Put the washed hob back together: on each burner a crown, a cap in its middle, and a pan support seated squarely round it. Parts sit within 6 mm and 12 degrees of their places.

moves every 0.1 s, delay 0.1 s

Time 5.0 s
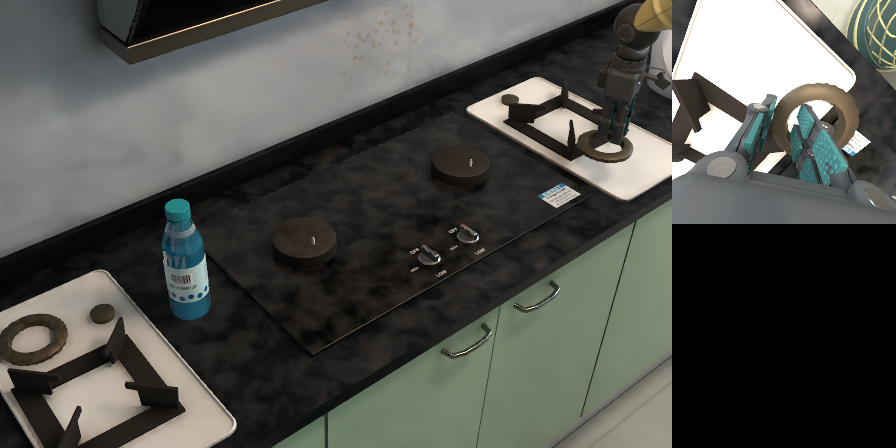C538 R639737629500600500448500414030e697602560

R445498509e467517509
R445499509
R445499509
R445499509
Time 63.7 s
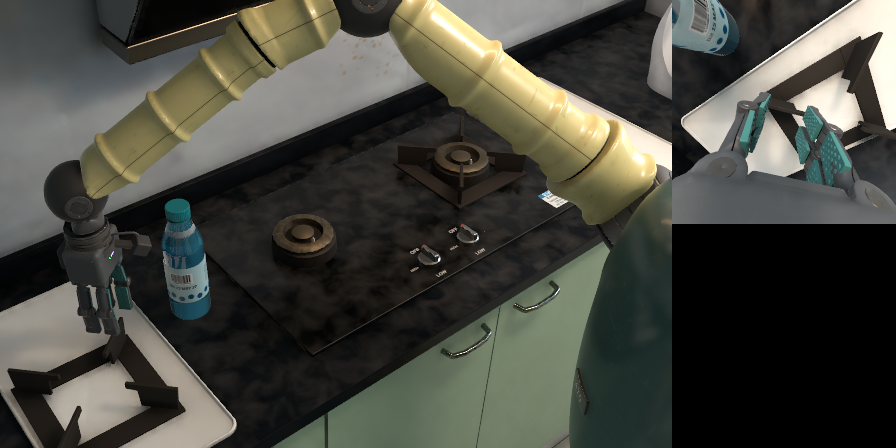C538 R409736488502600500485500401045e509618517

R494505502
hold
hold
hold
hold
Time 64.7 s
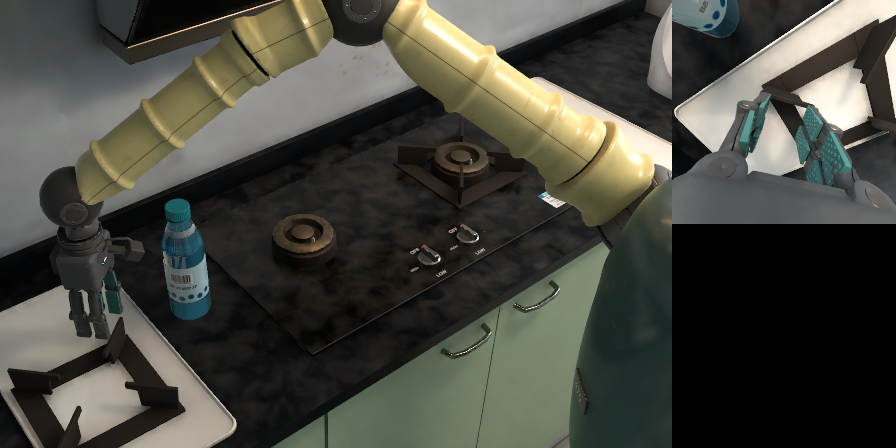C538 R408738489500600500486500401045e508619517

R500504500501500500540
R500508499500500500540
R500511499500500500534
R500513500
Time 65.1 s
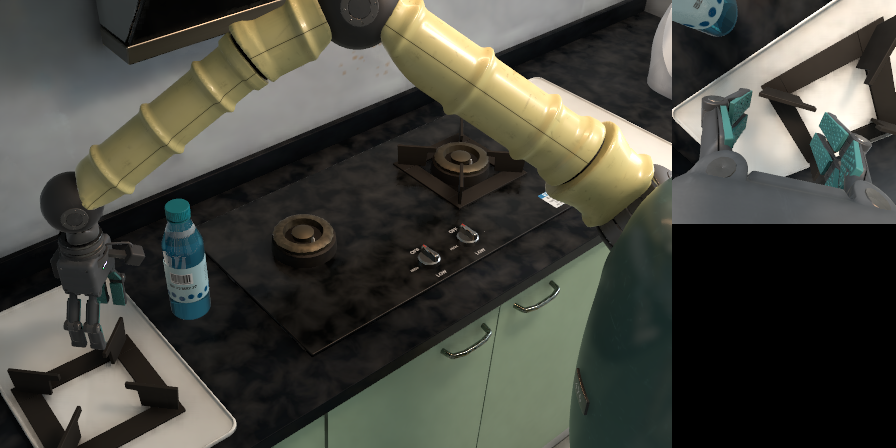C538 R408741489500600500486500401099e507621516

R500514499
R501513499
R501512500e497507504
R500508500e498506504
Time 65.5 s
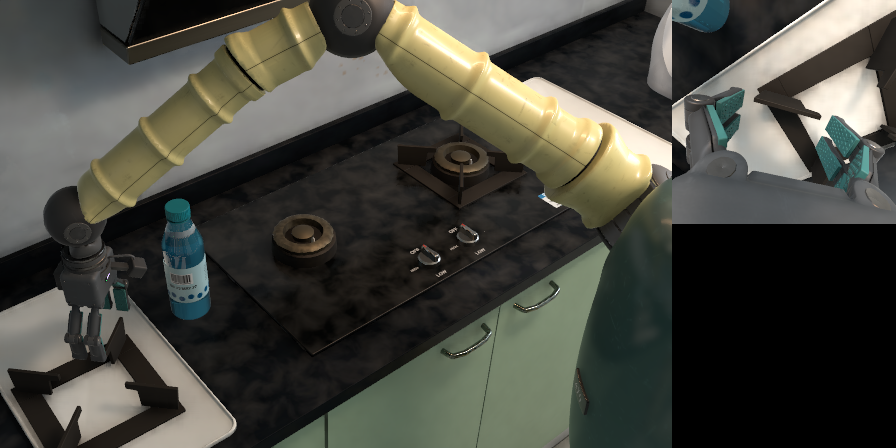C538 R408747489500600500486500401100e505624517

R500505500e499503501
R500501499500499500500
hold
hold
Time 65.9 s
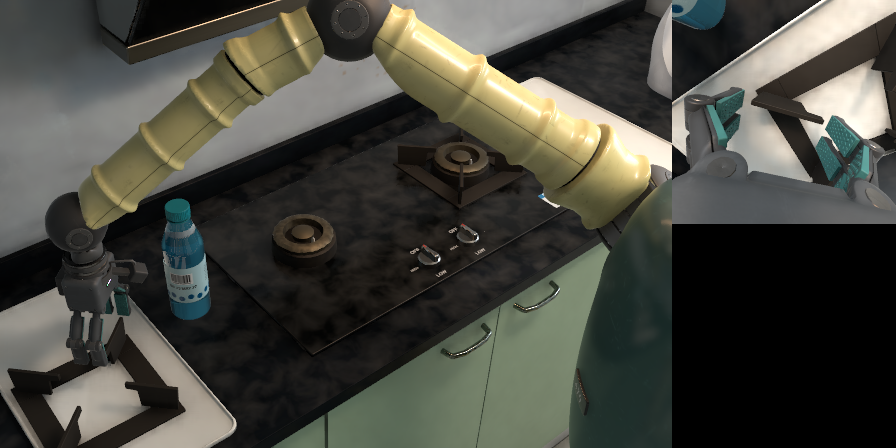C538 R408748489500600500487500401100e505625517

R500500500
hold
hold
hold
R500500499
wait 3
R500499500500500500460
R500499500500500500460
R500500499500500500460
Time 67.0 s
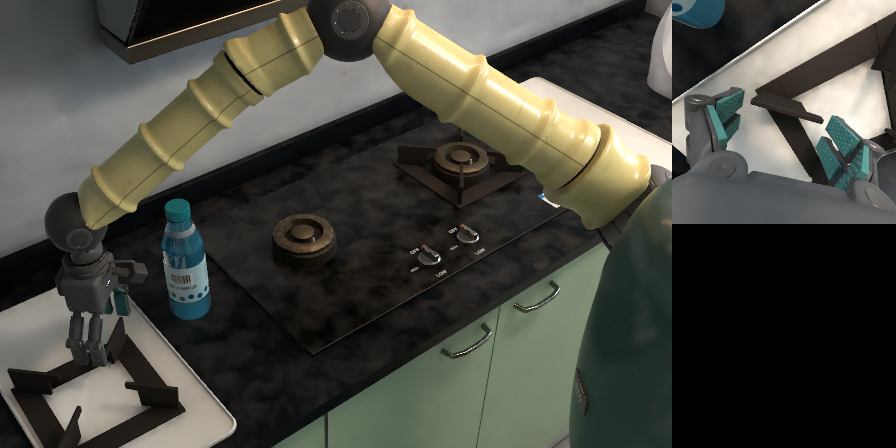C538 R408748489500600500487500401097e505625517

R500500499500500500460
R500500499500500500490
R500500500500500500490
R500500500500500500490
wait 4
R500498499501500500500
R500494498503500500500
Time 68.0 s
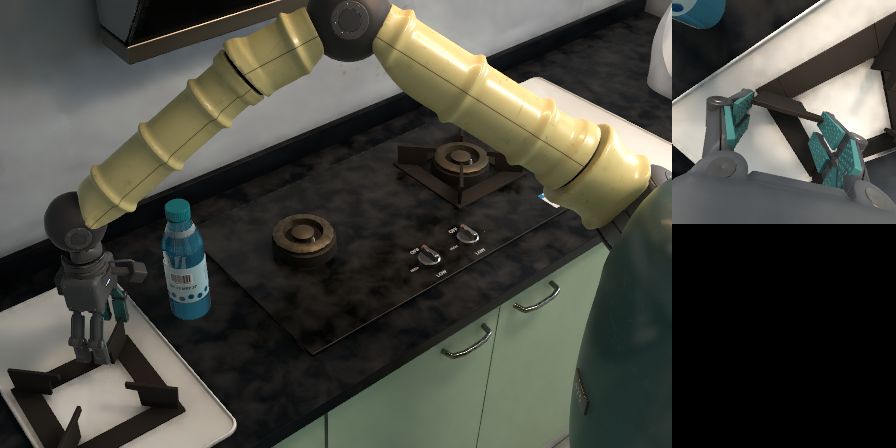C538 R408748489500600500487500401081e505625517

R500487496506500500500
R500481494510501499500
R499475492513501498500
R498471489515500497500
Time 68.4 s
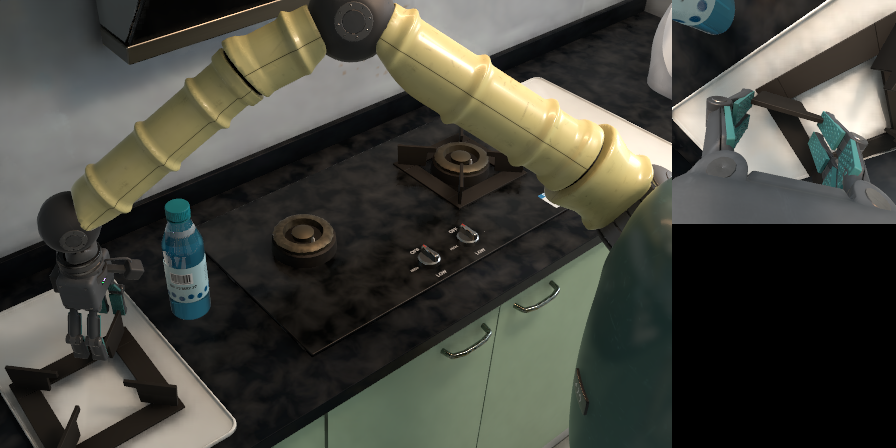C538 R408741487501599512487512402081e506620506

R497467485517500497500
R498464482519500497500
R497463480519500498500
R498463480517500498500e503498455
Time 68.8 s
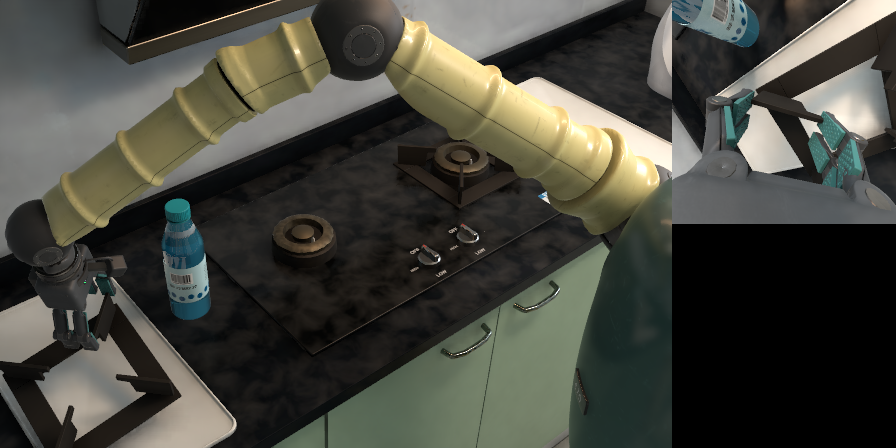C538 R407727480505593537487538408081e507617484

R500462484513500498500
R504462489509500498500
R512462495506500499500
R521466501503500500500
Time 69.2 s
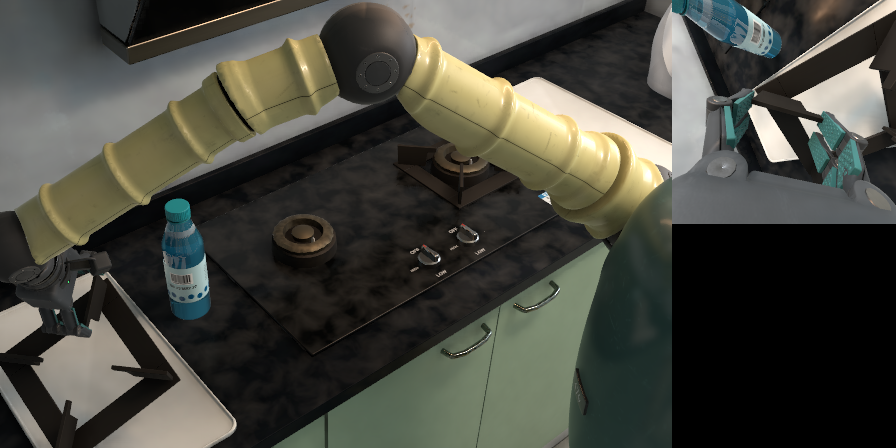C538 R409713476507584553489554416081e511613472

R530472508
R537478514e528466513
R544484518e531465517
R548489519e533465516
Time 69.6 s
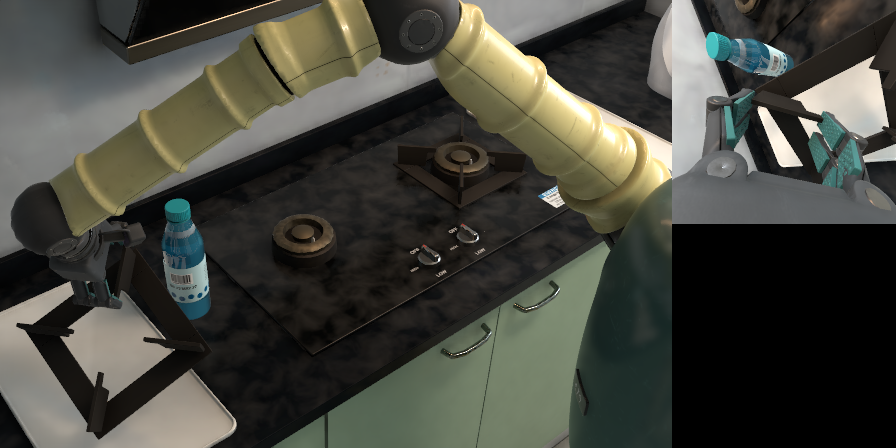C538 R424704482506584555489555417081e524599475

R550490521e533467516
R550490522e534470517
R549490523e534472518
R548490524e534474518
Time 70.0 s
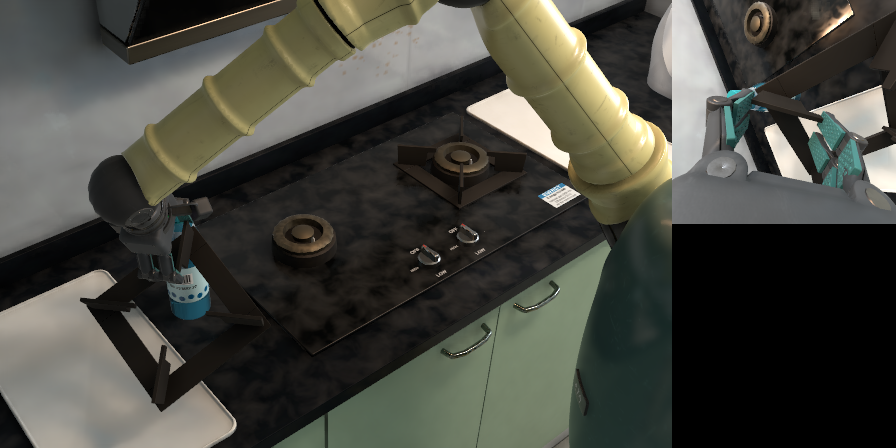C538 R445701492506584555489555417081e539585480

R548490524498500499500e535476519
R548491525e536478519
R547490526e536479519
R547490526e537481520
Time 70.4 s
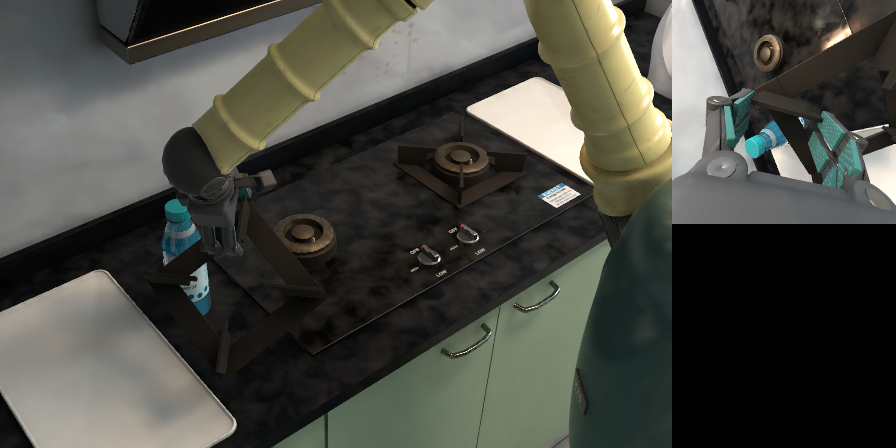C538 R465698504506584554489555417081e555575486

R544491527e535484521
R540493530e532487522
R532495535e526490524
R526497539499500499500e521494526
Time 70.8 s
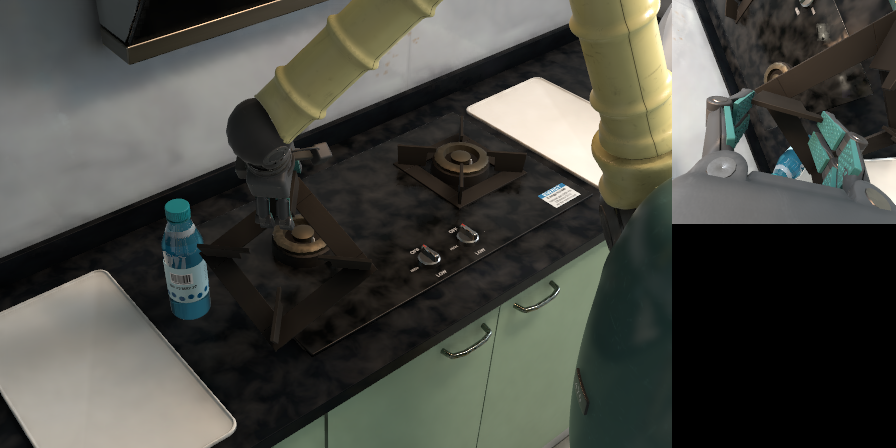C538 R482696518506584554490555417081e569568494

R517500543e513498529
R509502547e506501530
R501503550e500503532
R497505551e496506533
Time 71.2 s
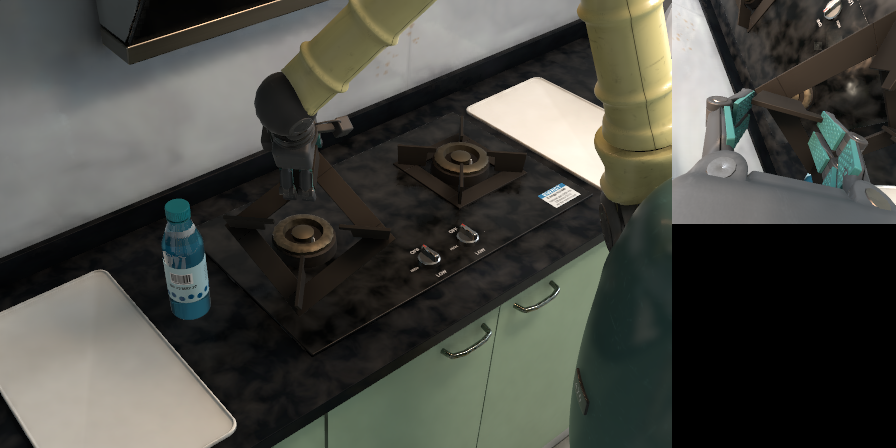C538 R487698539506584555490555417081e572568505

R494507550e492508531
R493509547e490509530
R494512539499499500500
R494514531
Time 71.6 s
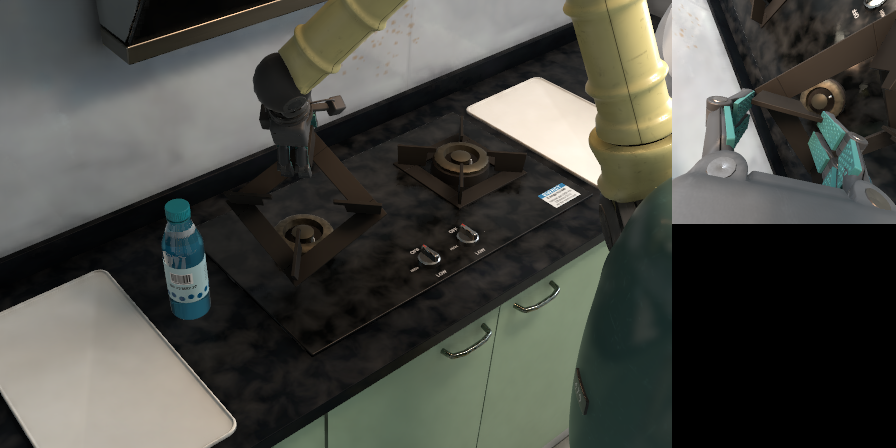C538 R484703559506584555490555417081e567572516

R496513522
R497512514
R498508507
R499506501
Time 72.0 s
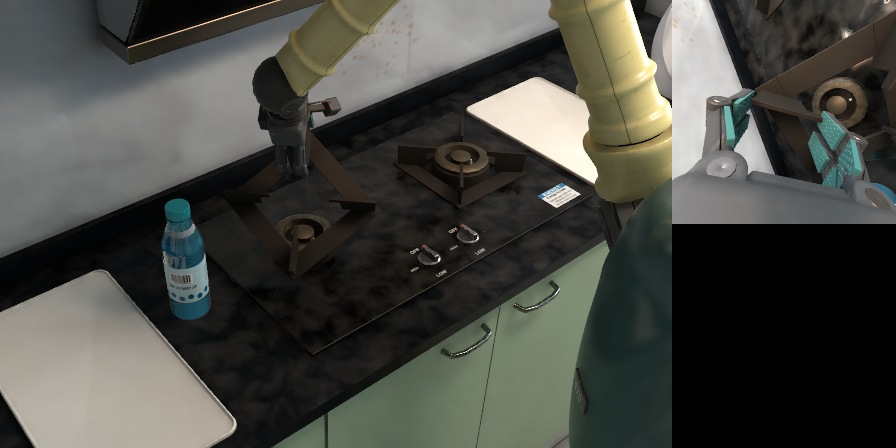C538 R483710567506583555490555417081e561575519

hold
R500498498
R500497498498500500500
Re503501510
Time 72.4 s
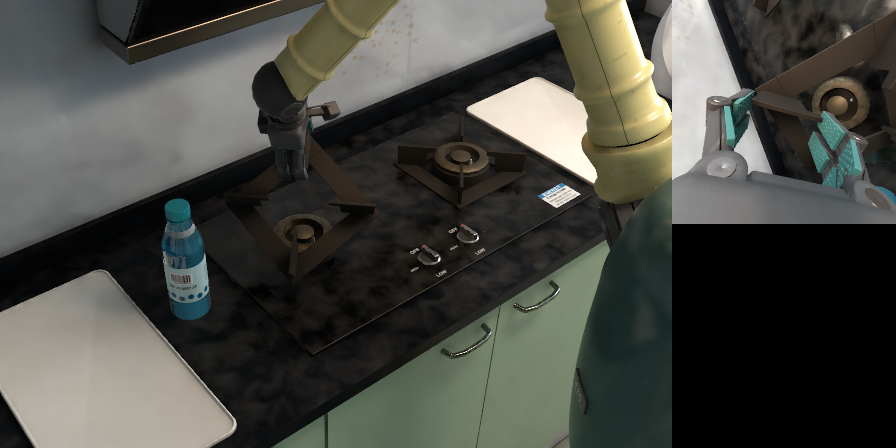C538 R482711567506584555490555417081e561575519

R500497499498500499500
hold
R500497499498500500500
R501498498
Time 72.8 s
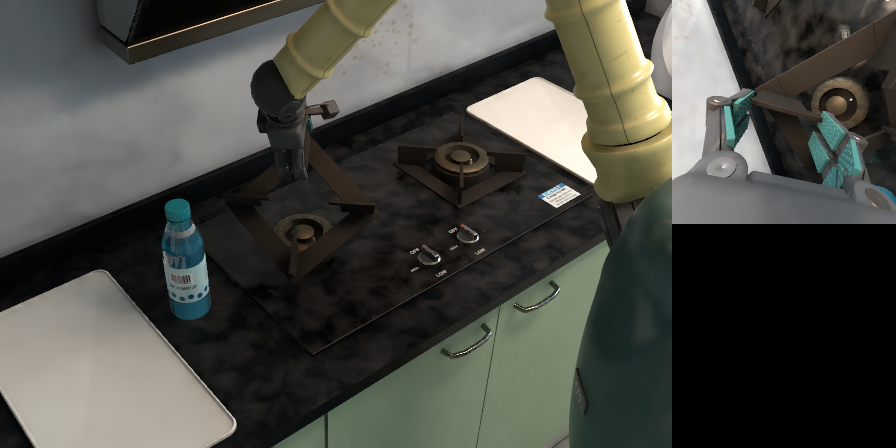C538 R482711567506584554491554416081e561575520

R501502499498500500500
R501508500496500500500
R501517504493500500500e497508523
R501524508490500501500e498512535
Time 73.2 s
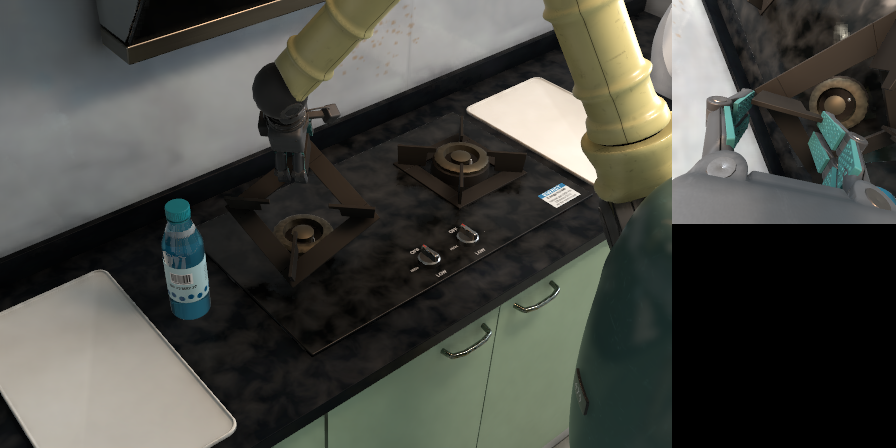C538 R482715567506586550490551414081e559577524

R502528513487500501500e505517553
R503529517484500502500e514522568
R504530519481500502500e520528576
R504531519481500503500e521533573
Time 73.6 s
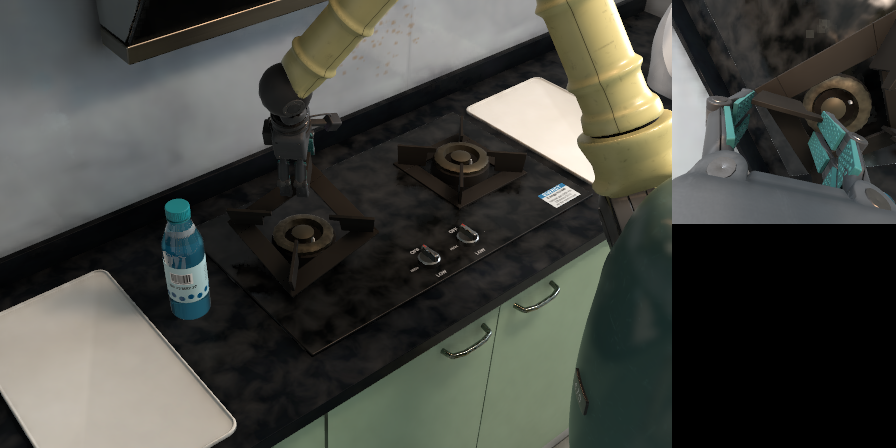C538 R483729575504595530490530405082e563586550

R502530515482500503500e522537569
R502528512484501503500e521539562
R502524508486501502500e518537550
R501520506489501502500e514531538
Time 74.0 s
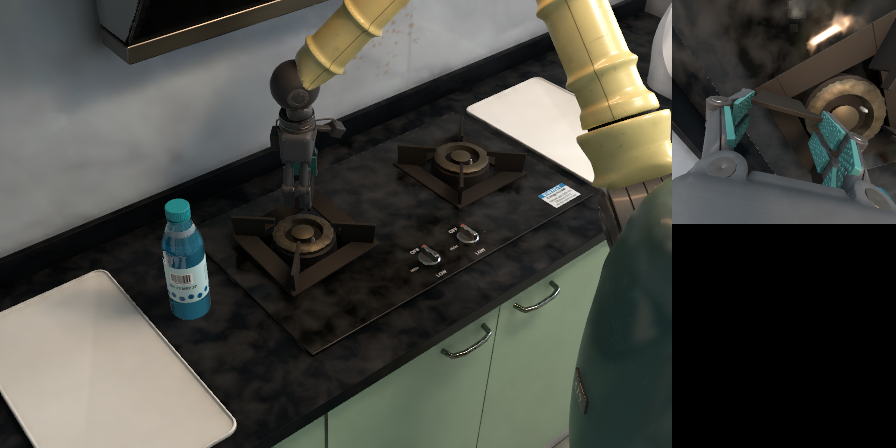C538 R484743581501600505489505401082e571603577

R501512503493501501500e509521524
R501505501496501501500e505511512
R501500499e502504504
Re501502502
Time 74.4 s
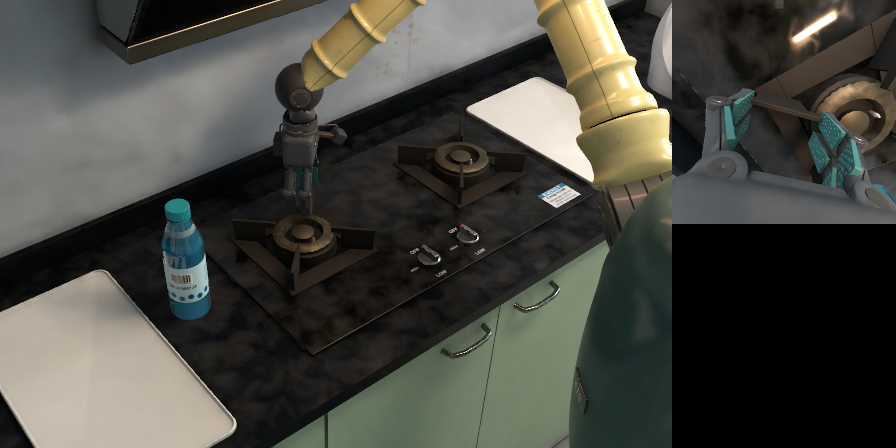C538 R484747582500600498489498401082e574608584

Re500502502
Re500501501
Re500501500
R500499499500500500500e500502501
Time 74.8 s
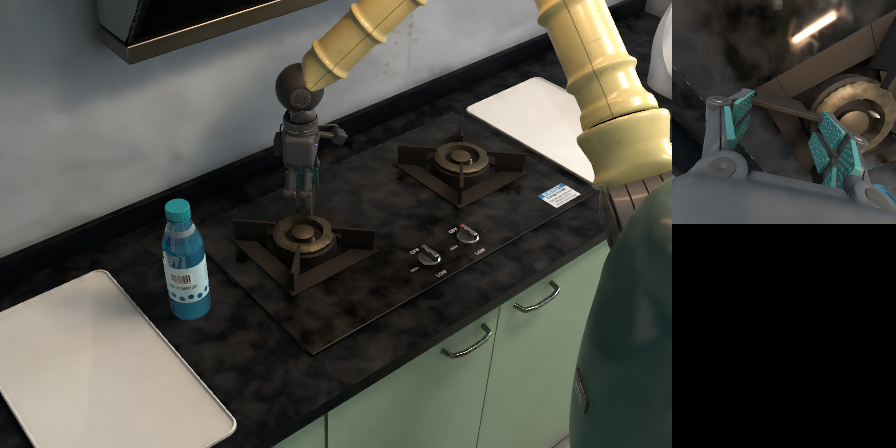C538 R484747582500600498489498401082e574609584

R500499499500500500514
hold
R500498499501500500500
hold
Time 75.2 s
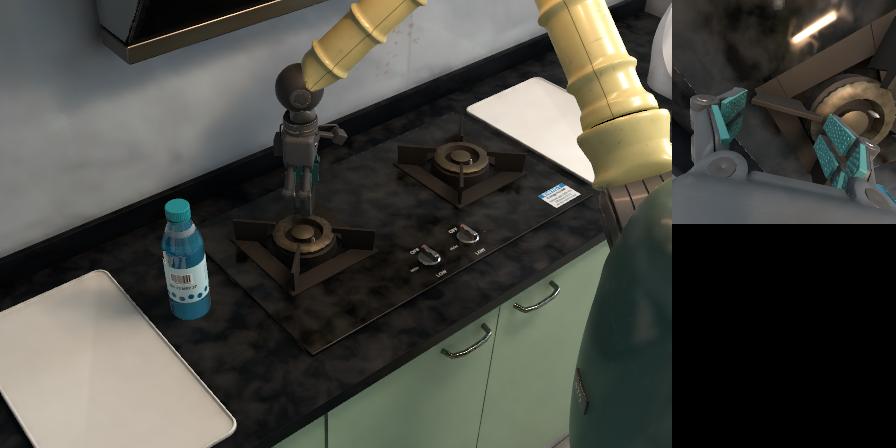C538 R484746582500600498489498401096e574608584

hold
hold
hold
hold
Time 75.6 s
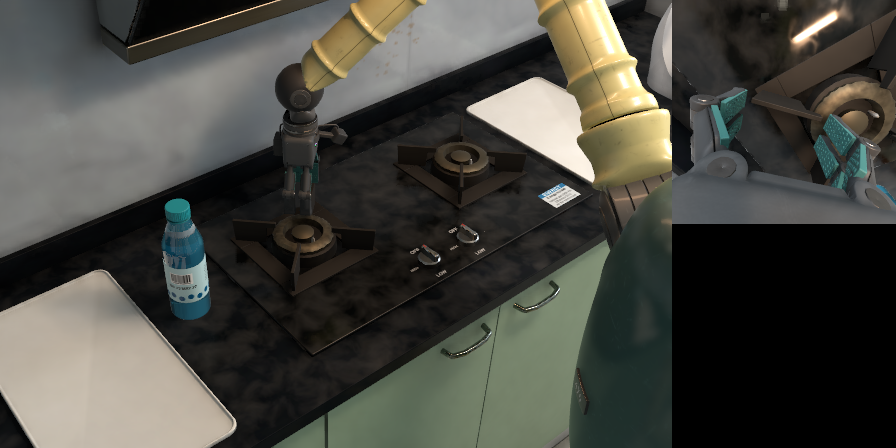C538 R484746582500600499489499401096e574608584

hold
R501493498
R503486496
R508477489
R514469482
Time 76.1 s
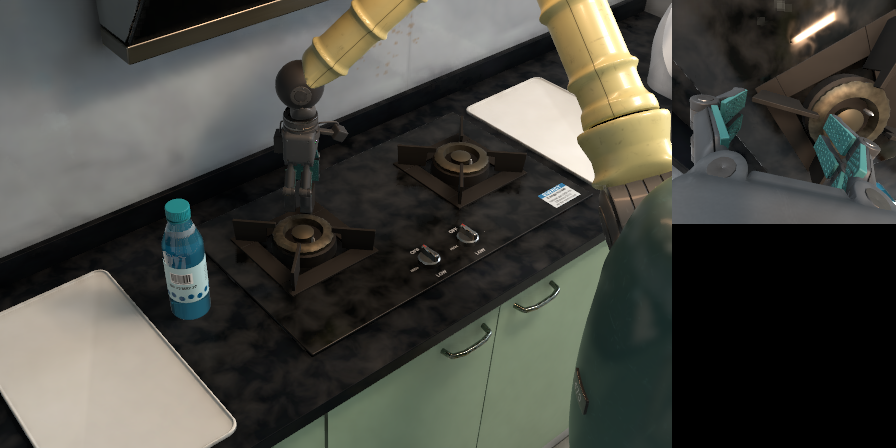C538 R485743581500600498489498401096e577605582

R519465475
R522467471
R520471473e515467467
R517476478e500458447
